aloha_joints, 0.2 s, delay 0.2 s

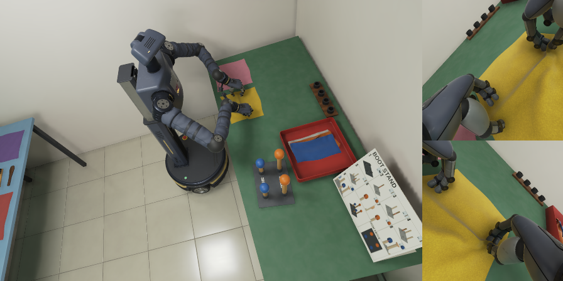R joints 66 38 -97 113 27 -64 74, 485 -73 15, 0 0 -100, 95 30 0, 0, tips 17 48 121, 23 61 124, 6 64 124, -10 43 56, -22 42 51. L joints 38 39 -69 120 15 -79 66, 462 104 15, 2 0 -100, -99 11 -2, 34, tips 15 -14 124, 24 -66 125, 6 -61 126, -10 -40 66, -21 -39 59. Torso joints 696. Base. Camera 503 -1140 1489, -14 52 -84, 98 -7 -21
[0.672, 0.686, -1.204, 2.095, 0.262, -1.383, 1.158, 0.36, 0.015, -0.014, 0.124, 0.024, -0.066, 0.125, 0.006, -0.061, 0.126, -0.010, -0.040, 0.066, -0.021, -0.039, 0.059, 1.151, 0.662, -1.695, 1.977, 0.479, -1.111, 1.293, 0.00, 0.017, 0.048, 0.121, 0.023, 0.061, 0.124, 0.006, 0.064, 0.124, -0.010, 0.043, 0.056, -0.022, 0.042, 0.051, 0.696, 0.000, 0.000, 0.000]

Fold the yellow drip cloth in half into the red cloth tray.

[0.667, 0.686, -1.208, 2.087, 0.260, -1.374, 1.158, 0.15, 0.016, -0.031, 0.122, 0.023, -0.059, 0.124, 0.006, -0.053, 0.122, -0.010, -0.040, 0.063, -0.021, -0.039, 0.057, 1.151, 0.661, -1.695, 1.972, 0.482, -1.108, 1.291, 0.00, 0.016, 0.055, 0.118, 0.023, 0.058, 0.123, 0.006, 0.061, 0.123, -0.011, 0.042, 0.056, -0.021, 0.042, 0.051, 0.695, 0.000, 0.000, 0.000]
